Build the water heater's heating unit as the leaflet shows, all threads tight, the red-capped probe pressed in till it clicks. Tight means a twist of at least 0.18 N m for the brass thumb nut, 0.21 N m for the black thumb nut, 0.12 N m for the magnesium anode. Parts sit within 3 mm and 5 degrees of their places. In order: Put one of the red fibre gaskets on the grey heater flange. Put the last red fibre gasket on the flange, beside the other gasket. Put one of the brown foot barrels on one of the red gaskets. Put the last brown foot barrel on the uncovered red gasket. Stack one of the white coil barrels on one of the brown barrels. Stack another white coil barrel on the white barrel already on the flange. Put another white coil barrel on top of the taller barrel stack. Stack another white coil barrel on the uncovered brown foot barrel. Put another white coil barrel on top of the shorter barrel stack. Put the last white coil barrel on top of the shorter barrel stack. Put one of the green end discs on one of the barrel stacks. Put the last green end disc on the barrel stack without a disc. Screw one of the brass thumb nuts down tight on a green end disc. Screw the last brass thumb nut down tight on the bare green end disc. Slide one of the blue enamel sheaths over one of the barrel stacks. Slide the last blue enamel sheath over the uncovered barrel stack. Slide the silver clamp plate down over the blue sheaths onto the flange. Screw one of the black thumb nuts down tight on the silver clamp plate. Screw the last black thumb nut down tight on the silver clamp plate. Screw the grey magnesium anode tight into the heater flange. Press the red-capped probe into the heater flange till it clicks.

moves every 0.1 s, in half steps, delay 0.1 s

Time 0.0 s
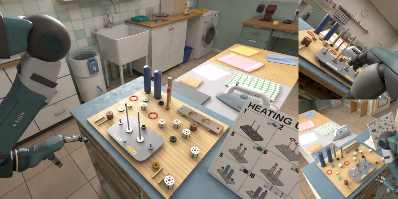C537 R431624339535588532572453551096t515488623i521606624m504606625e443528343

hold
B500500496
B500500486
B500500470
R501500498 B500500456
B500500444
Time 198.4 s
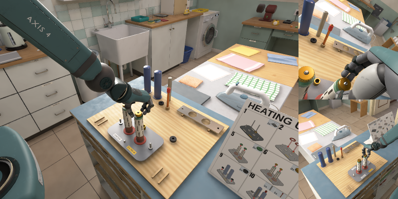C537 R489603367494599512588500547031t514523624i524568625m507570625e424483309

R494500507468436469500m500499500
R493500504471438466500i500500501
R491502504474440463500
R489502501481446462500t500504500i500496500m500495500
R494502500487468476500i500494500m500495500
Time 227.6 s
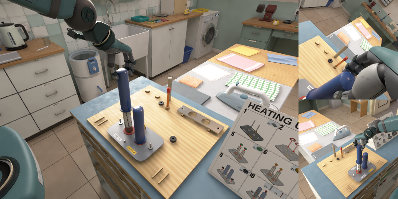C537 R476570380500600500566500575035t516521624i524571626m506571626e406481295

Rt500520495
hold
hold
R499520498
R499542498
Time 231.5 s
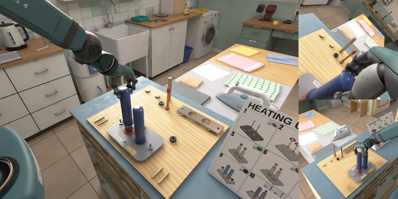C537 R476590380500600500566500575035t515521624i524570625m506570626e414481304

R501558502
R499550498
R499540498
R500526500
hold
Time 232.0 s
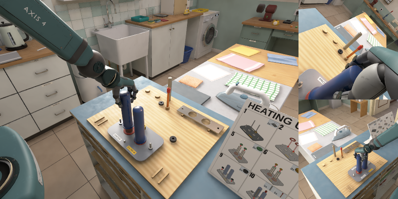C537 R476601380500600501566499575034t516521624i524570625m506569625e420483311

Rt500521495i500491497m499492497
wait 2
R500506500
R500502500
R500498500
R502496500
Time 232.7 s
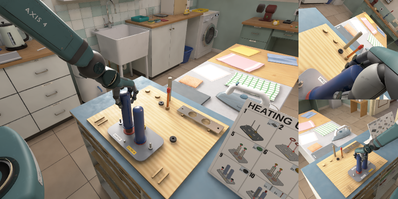C537 R476601380500600501567500575034t516521624i525570625m505569624e420483311

R503494503
hold
R501500502
R502504500
R502506500
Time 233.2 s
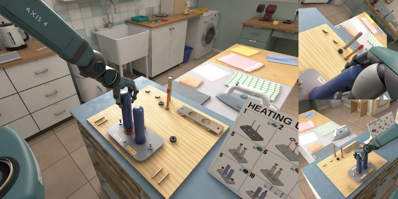C537 R476601380500600500566500575034t515521624i525570625m505569625e421483311

R502506500
R502504500
hold
hold
hold
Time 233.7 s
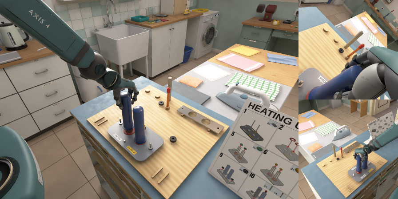C537 R476602380500600500566500575034t515521624i525570625m505569625e421484312

R500518498
R500536498
R500536498
R500524498
hold
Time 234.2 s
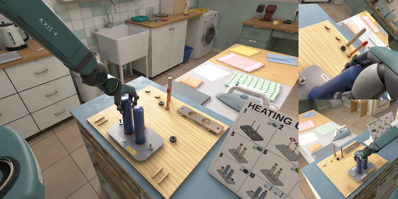C537 R476608380500600500566500575034t515521624i525570625m505569625e425485316

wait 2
R500502498t500516497i498493499m501494499
Rt500505500i499498500m500498500
Rt500499500i500501500m500501500
Rt500497500i501503500m499503500
Rt500495500i501505500m500505500
Rt500494500i500508500m500508500
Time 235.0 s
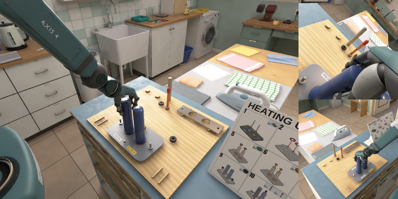C537 R476609380500600500567500575040t515518624i525573625m505572625e425485317

Rt500496500i499506500
Rt500499500m501504500
Ri499501500
hold
hold
R500468500
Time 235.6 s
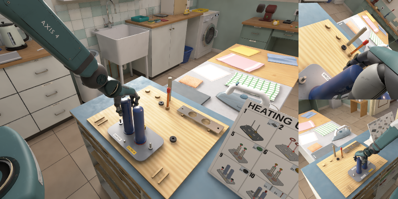C537 R476609379500600500567500575050t515514625i524579625m506579625e425485317

R502434500t500494500i500506500m500506500
R509408496500502498500t500491500i500510500m500510500
R522404493500504498500
R549422492498508500500
R574448492496510499500
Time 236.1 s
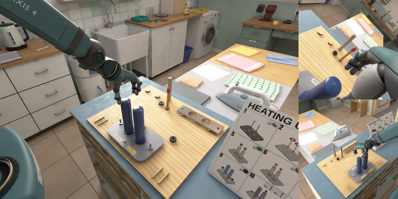C537 R479591379501600501568499573067t515506625i524588625m506588625e417482306

R595488501495508497500
R602518511495506495500
R602538519497504495500
R599546523497504495500
R596552522
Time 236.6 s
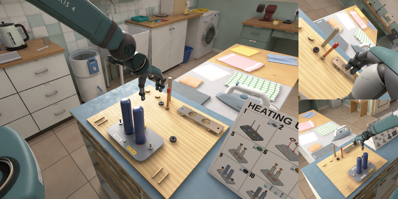C537 R504591381503600496572500569069t515505625i524589625m506589625e427485313

R593554523497502495500
R593558525497500495500
R590560527497500495500
R588562526497500495500
R586564528
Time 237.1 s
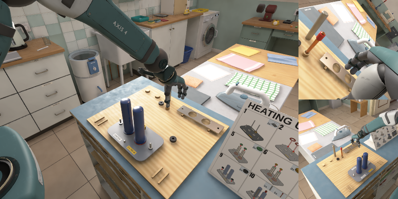C537 R528606388505600493573501568069t515505625i524589625m506589625e448498326

R584568527497498495500
R582572527497498495500
R578574528497498495500
R572572526499498496500
R558562523499498496500
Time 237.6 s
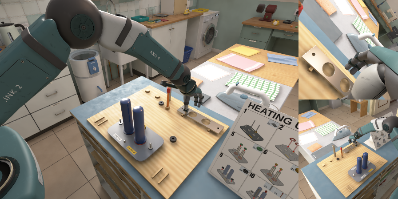C537 R549623395508599490572501569069t515505625i524589625m506589625e465518335

R543548517499498496500
R523526508
hold
R500500500
hold
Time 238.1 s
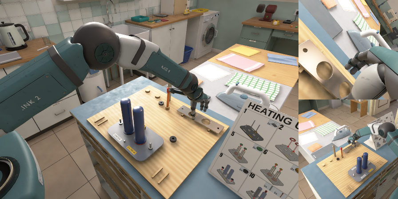C537 R557631397510599490572500570069t515505625i524589625m506589625e472531339

R501506502
R511524513
R521544522
R518550519
R508544508
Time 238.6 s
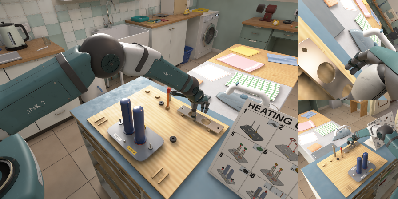C537 R560638400509599490571501570069t515505625i524589625m506589625e473537340

R500524502500500498500
hold
R500500500
Rt500505499i500493500m500495500
Rt500505499
Rt500505500i500494500m500495500
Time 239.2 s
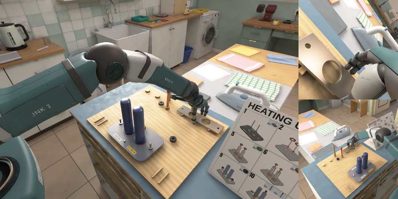C537 R560642401510599490571500570067t515506624i524588625m506588625e475543341

Rt500505500i500494500m500495500
Rt500505500m500495500
Rt500499500i499500500m500495500
Rt500505500i499498500m500498500
Rt501516499i499493500m500495499
Rt502526496i499488499m500490498
Rt502528495i499487498m500488497
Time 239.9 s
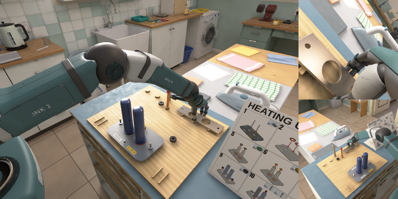C537 R560642401510599490571500570053t515512624i524580625m506581625e475543341

Rt502528495i499485498m500487497
hold
Rm499487497
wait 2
R493480496
R484458490
R462438478502502500500
R438426466503504503500
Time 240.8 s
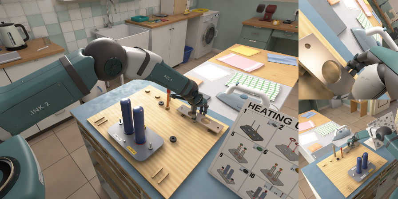C537 R558639400510599490571500570052t515513624i524580625m506580625e474538341

R425424461503506505500
R421426460503506505500
R421428462503504505500
R419428463503504503500
R416428467503504505500
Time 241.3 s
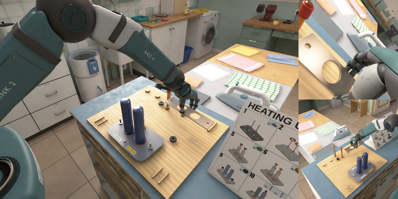C537 R540621390507600493574499567052t515513624i524580625m506580625e461512333

R413430468503502505500
R412432472503500505500
R409434477503500505500
R407436483503498505500
R404440488503496505500
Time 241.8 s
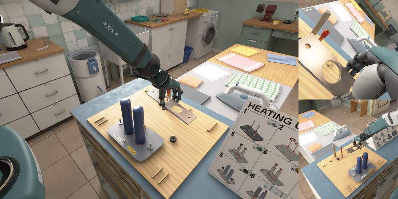C537 R517604383504600497575499566052t515513624i524580625m506580625e443493323

R401444494503494505500
R400448498503494505500
R395452499503492505500
R398462495503492505500
R420482490503496505500
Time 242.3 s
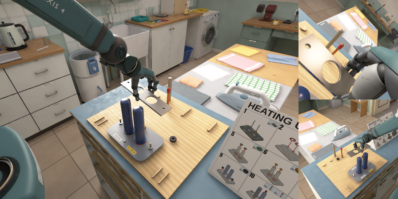C537 R492590380501600500572499569052t515513624i524580625m506580625e422483310

R446504486503500505500
R473508491t501528494
R490502498
hold
hold
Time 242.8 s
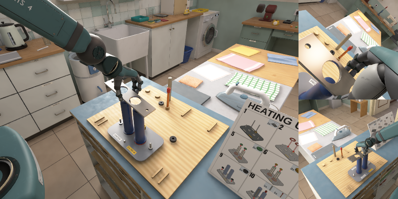C537 R479590378499600502571500570052t515513624i524580625m506580625e415481304

R496508499500502502500
R493518496501502502500
R495520495
R499516498
R499512498
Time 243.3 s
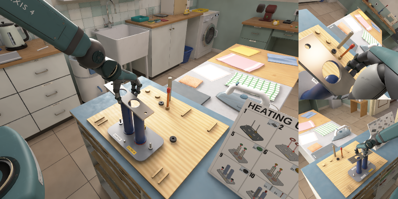C537 R478593377498600502572500570052t515513624i524580625m506580625e416482305

R500510500
R500506500
R500506500t501521497i499489499m500490498
Rt500507500i500496500m500497500
R498500500t500499500i500501500m500501500
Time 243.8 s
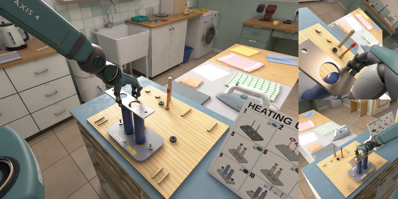C537 R478596377498600502572500570052t515513624i524580625m506580625e418482307

Rt500497500i500503500m500503500
Rt500496500i500505500m500505500
Rt501492500i500509500m500509500
Rt501494500i500506500m500505500
Rt501497500i500502500
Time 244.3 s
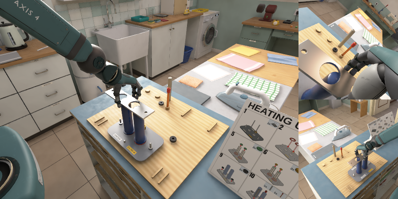C537 R478596377498600502572500570064t514507625i524586626m506586625e418482307

Rt500501500
Rt500501500
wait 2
R514484485499502498500
R530470470495502495500
R549474451490498491500
R561490439485494486500
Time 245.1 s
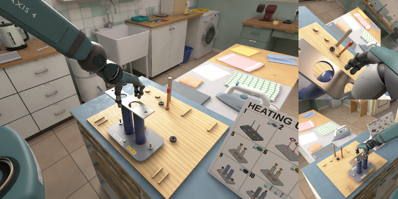C537 R481593374499600501572500569069t515505625i524588626m506589625e416482305

R563502439485494486500
R557510444489496487500
R539518460492500492500
R522524477
R511516490
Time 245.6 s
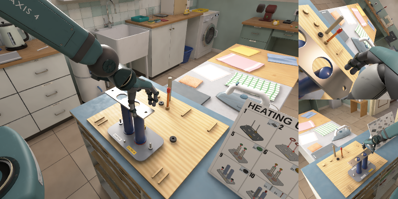C537 R495594361510599491570500572069t515505625i524588626m506589625e419482304

R503506495
hold
Rt500504500i500496500m500495500
hold
Rt500504500i500496500m500495500
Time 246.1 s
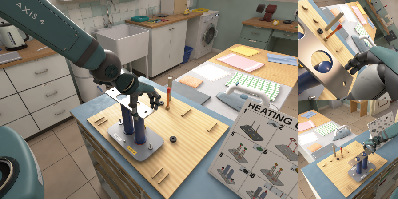C537 R496596359510599490570500571067t515506625i524587626m506588625e421482305

Rt500504500i500496500m500495500
Ri500496500m500495500
Rt500504500i500495500m500495500
Rt500499500i500495500m501500500
Rt500501500i500500499m500499500
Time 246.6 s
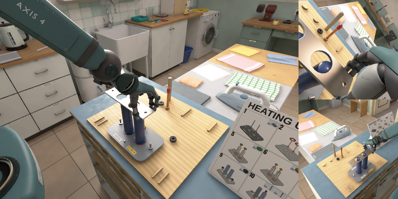C537 R496596359510599490570500571056t515510625i524580626m506580626e421482305

Rt500511499i499496499m500495499
Rt501522497i499492499m499490498
Rt501528496i499488499m499487497
R500500500t502526496i499487499
Rt502527495i499485498m500484496
hold
Rm500485496
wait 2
R505500495
R511500490499500498500
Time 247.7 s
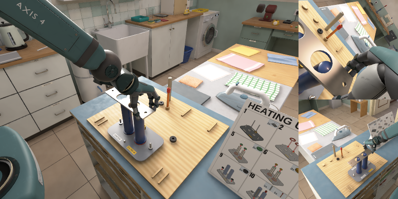C537 R496596359510599490570500571052t515512625i524579625m507579625e421482305

R511500488
R514500487499500498500
R514500487497500497500
R514502487
R508506492
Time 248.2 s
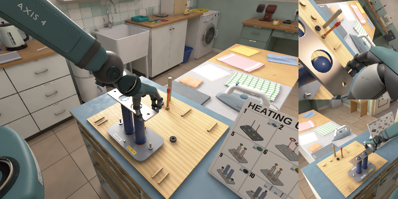C537 R499596357512599488570500571052t516512625i524579625m507579625e421482305

R503508497
R500508500
R500510500
R500512500
R498510500t500528495
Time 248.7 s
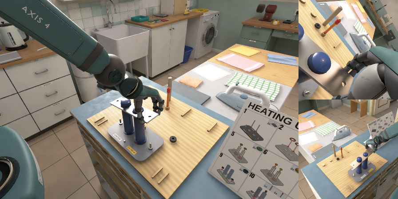C537 R500598356512598488570500571052t516512625i524579625m507579625e423483306

hold
R500500500500498500500
hold
hold
R500500500500500500500
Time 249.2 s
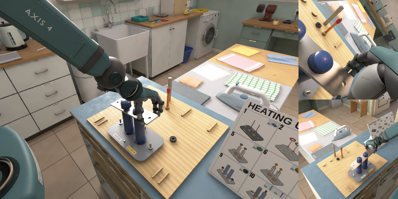C537 R500599356513598487570500572052t516512625i524579625m507579625e424483306

R500504500
R500520500
R500536502
R500546502
R498548500
R498548500
